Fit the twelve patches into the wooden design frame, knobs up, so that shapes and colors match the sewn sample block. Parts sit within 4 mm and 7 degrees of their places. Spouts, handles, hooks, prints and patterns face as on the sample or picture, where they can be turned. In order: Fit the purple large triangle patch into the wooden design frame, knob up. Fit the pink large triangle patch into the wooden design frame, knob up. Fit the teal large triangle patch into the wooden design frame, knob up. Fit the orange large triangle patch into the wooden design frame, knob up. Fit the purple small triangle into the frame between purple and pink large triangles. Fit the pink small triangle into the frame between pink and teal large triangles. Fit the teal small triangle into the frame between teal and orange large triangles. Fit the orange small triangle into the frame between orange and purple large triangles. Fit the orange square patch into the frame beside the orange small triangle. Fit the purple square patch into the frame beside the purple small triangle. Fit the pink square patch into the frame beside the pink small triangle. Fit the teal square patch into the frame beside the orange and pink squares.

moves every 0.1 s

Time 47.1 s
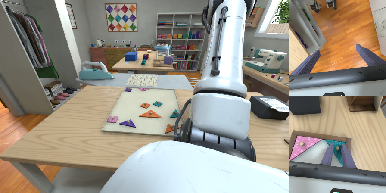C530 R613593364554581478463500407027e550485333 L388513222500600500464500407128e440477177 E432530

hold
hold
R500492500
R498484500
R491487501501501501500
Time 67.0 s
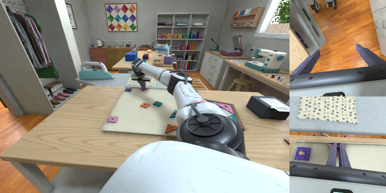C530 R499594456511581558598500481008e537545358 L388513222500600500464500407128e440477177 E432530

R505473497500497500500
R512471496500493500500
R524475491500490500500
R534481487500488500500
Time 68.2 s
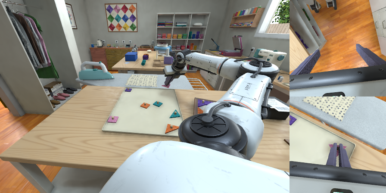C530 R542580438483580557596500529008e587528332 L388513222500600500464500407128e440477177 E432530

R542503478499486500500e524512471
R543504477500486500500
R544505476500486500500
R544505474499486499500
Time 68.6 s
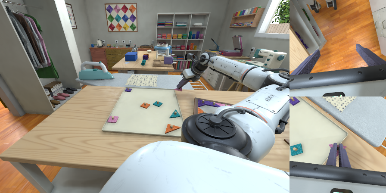C530 R561581428471580552587500549008e597534319 L388514222500600500464500407128e440477177 E432530

R543505473499486499500
R544504472500485499500e509516483
R545504470500485499500
R544505468500485500500
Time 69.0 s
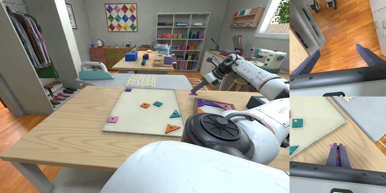C530 R581584415461581544575500567008e601540311 L388514222500600500464500407128e440477177 E432530

R544505466500484500500
R544504463500484499500
R543503459500483499500
R541503456499483499500
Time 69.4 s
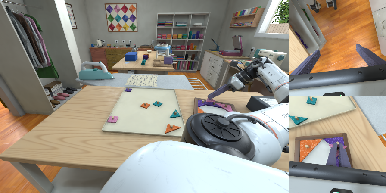C530 R601585398451580533556500583008e602541309 L388514222500600500464500407128e440477177 E432530

R534503457499485499500
R526503461500487499500
R518503471500490499500
R510504481499494500500
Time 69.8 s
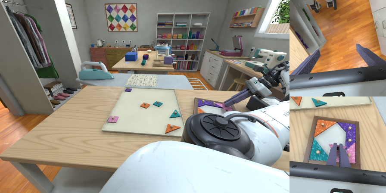C530 R614586382446581524539499592008e602539309 L388514222500600500464500407128e440477177 E432530

R503503491499497500500
hold
R500500500
hold
R500501500
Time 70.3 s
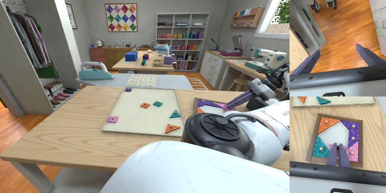C530 R615587379445581522536500593008e602539309 L388514222500600500464500407128e440477177 E432530

R501507500
R502514499
R501514500
R501511500500500499500
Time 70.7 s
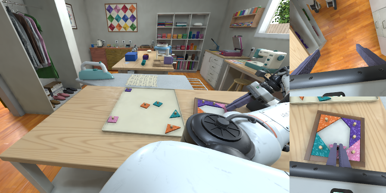C530 R615592379445581521536500593008e602541309 L388514222500600500464500407128e440477177 E432530

R501507499
R502503499
R502502500
R501502500500500500519
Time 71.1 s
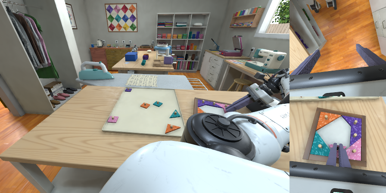C530 R616594379445581521536500593008e602542309 L388514222500600500464500407128e440477177 E432530

hold
hold
hold
hold
hold
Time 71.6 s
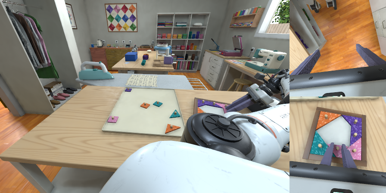C530 R616594379445581522536500593027e602543309 L388514222500600500464500407128e440477177 E432530

R499492500499499499500
R498485501499498499500
R494484505499497497500
R488488509499496496500
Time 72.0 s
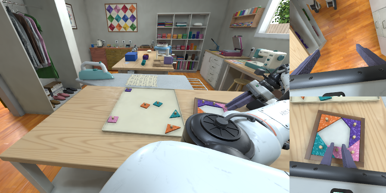C530 R615589380447583519534500594027e602539310 L388514222500600500464500407128e440477177 E432530

R477493513498494494500
R468497514497493492500
R463500512497492491500e501498499
R462502509498492491500 Le500501500
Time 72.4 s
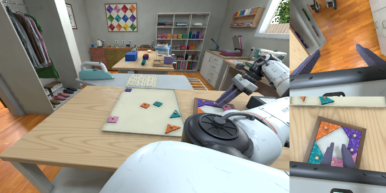C530 R602588385456589510524500597027e602537310 L388514222500600500464500407128e441477177 E432530

R461503505499492492500
R460503502498491492500
R460502500499491491500
R460503498499492491500
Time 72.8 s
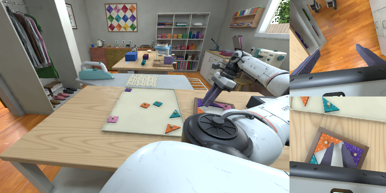C530 R584589386468595504510500599027e602535310 L388513222500600500464500407128e440477177 E432530

R461502496499492492500
R461502495500491492500
R461503493500492492500
R461503491500492491500
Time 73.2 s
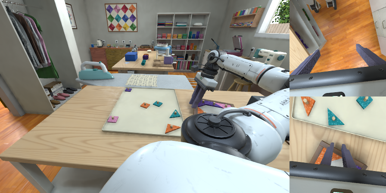C530 R566590384481598500498500600027e600530312 L388513222500600500464500407128e440477177 E432530

R462503490500492491500
R463504490500492492500e492495515
R467505490500492493500e492498515
R473505491501493494500
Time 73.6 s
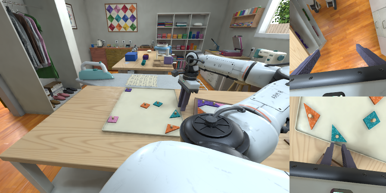C530 R550592379495600499485500599027e597527318 L388514222500600500464500407128e440477177 E432530

R480504493501496496500
R487503495500497497500
R494502498
hold
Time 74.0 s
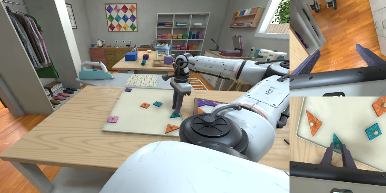C530 R544593377501600500480500598027e594526322 L388513222500600500464500407128e440477177 E432530

hold
hold
R501508500
R501515500500501500481
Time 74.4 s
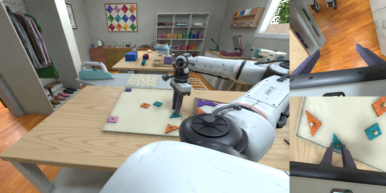C530 R544594377500600499480501598027e594526322 L388514222500600500464500407128e440477177 E432530

R501511500
R500504500
hold
hold
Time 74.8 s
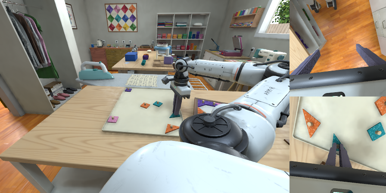C530 R544597377500600500481500598010e594526322 L388514222500600500464500407128e440477177 E432530

hold
R500501500500500500497
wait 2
R500491500
R501480500501502500500
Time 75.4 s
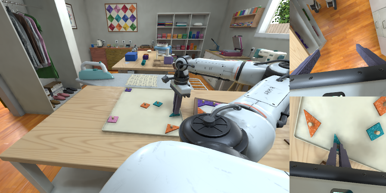C530 R544594377500600500482500598008e594526321 L388513222500600500464500407128e440477177 E432530

R505472502501514500500e501496497
R509470504500528500500e500495498
R515475506500534501500
R520482508500534500500
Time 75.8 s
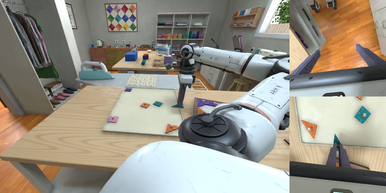C530 R549583379500600500523500597008e595523320 L388513222500600500464500407128e440477177 E432530

R518489507500526500500
R512494505500517500500
R506498503500508500500
hold
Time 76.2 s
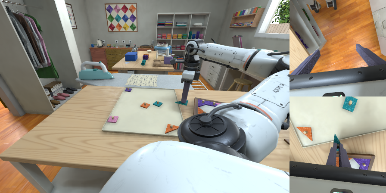C530 R554580381500600500544500590008e595521318 L388513222500600500464500407128e440477177 E432530

hold
hold
B500500495
B500500481
R501500500500501500500 L500500501 B500500464
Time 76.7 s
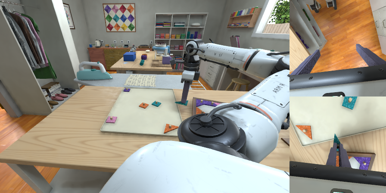C530 R554580381500600500544500590008e595521319 L388513222500600500464500407128e441477178 E432530

B500500450
R501500500 L501500502 B500500444
B500500446
R500500499 B500500457
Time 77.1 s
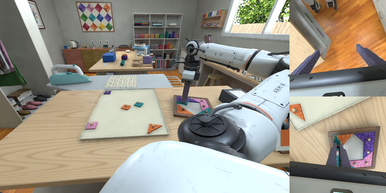C530 R554580381500600500545500589008e595521318 L388513223500600500464500407128e440477178 E432530

B500500474
R499500500 L499500498
R498499500
R498499500
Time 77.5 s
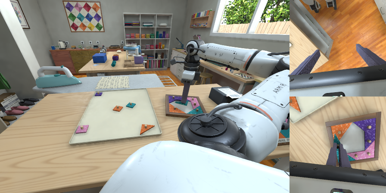C530 R554580381500600500545500590008e595521318 L388513222500600500464500407128e440477178 E432530

hold
hold
hold
hold
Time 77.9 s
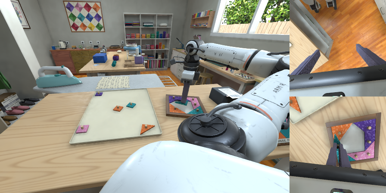C530 R554580381500600500545500590008e595521318 L388513222500600500464500407128e440477178 E432530

R504503502500509500500
R509507504499518500500
R512513506499525500500
R513518507500528500500
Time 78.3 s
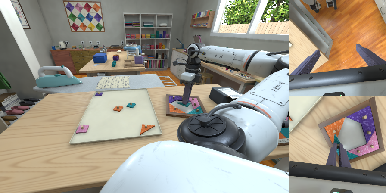C530 R558585383500600499569501572008e595520318 L388513222500600500464500407128e440477178 E432530

R510517505501521500500
R506512502501511500500
R502506500500504500500
R500502500500501500500
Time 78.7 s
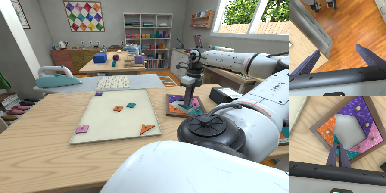C530 R560589384500600500580500561008e595520318 L388513222500600500464500407128e440477178 E432530

hold
hold
R502506500e501505501
R503512500
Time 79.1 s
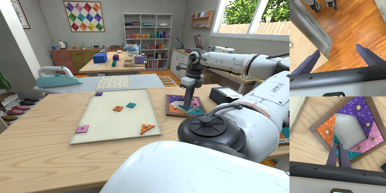C530 R561591384500600500580500561008e596521318 L388514222500600500464500407128e440477178 E432530

R502513501
R500511500
R499507499500501500500
R499503498
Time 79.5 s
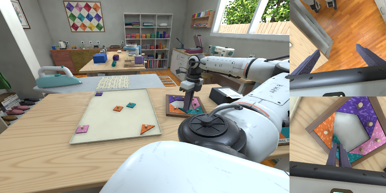C530 R561595384500600500580500560008e596522318 L388514222500600500464500407128e440477177 E432530

R500501499
R500501499500500500518
hold
hold
hold
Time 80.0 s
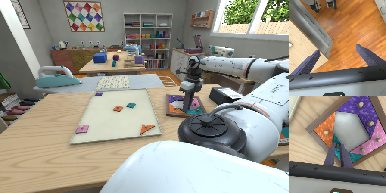C530 R561596383500600500580500560026e596522317 L388514222500600500464500407128e440477177 E432530

hold
hold
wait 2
R500491500
R499483500
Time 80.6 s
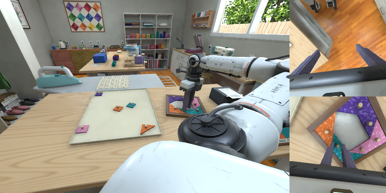C530 R560593383500600500580500560026e596522317 L388514222500600500464500407128e440477177 E432530

R493486496
R485493491
R473496485500499500500e499499501
R463496479e498500503
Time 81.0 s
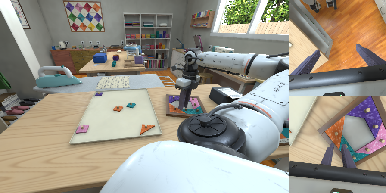C530 R551589378500600500580500561026e596520317 L388513222500600500464500407128e440477177 E432530

R456497475e496500507
R452499473
R450500472500499500500
R450501472
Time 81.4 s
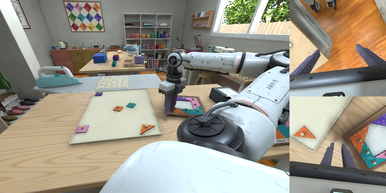C530 R530589366501600501579499561026e592519322 L388513222500600500464500407128e440477178 E432530

R450502472
R451504473499499501500e479507529
R456506475e477510529
R463507479
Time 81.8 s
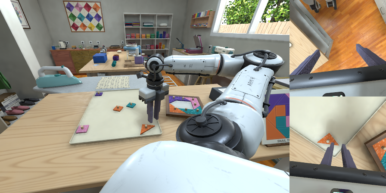C530 R510591354500600501578499562026e584521334 L388513222500600500464500407128e440477177 E432530

R473507485
R482506490
R491504495
hold
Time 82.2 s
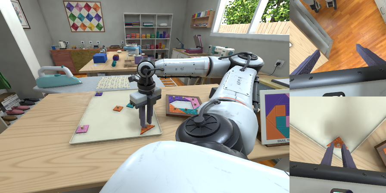C530 R503593350500600500578500562026e578524340 L388513222500600500464500407128e440477178 E432530

hold
hold
R500507501
R501513501500500500481
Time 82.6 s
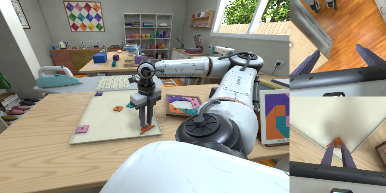C530 R503595350500600500578500562026e578523340 L388513222500600500464500407128e440477178 E432530

R501511501
hold
R500501500
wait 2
R500500500500500500497
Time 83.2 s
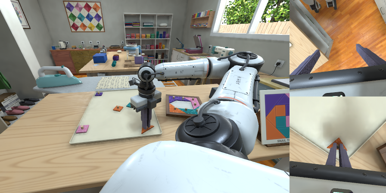C530 R503597351500600500578500562009e578523340 L388513222500600500464500407128e440477178 E432530

hold
hold
R500491500
R500482500
R503481503500498499500
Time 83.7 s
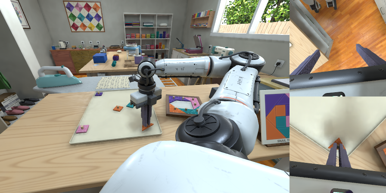C530 R503592351500600500578500562008e578523339 L388513222500600500464500407128e440477178 E432530

R508483509500495499500
R519486522500490500500
R530490533499485500500e516498485
R536494540500482500500e515500485
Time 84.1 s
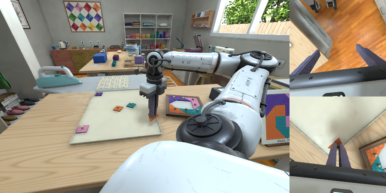C530 R513587362500600500566500575008e582522335 L388513222500600500464500407128e440477178 E432530

R538497543500481500500e512501488
R540499544500481500500
R540500544501481500500
R540502544501481499500
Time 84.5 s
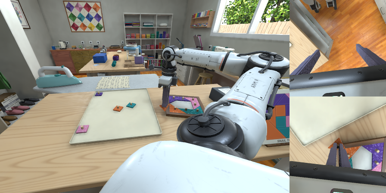C530 R531586382499600499542501591008e586522331 L388513222500600500464500407128e440477178 E432530

R539503543501481499500
R534505540501482500500
R529506534501485500500e494507509
R521506524501489499500e495507507
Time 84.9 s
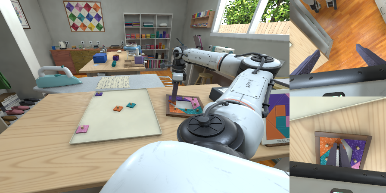C530 R545588398499600499519501598008e584524334 L388513222500600500464500407128e440477177 E432530

R513505516501493499500
R506502508501496499500
hold
hold
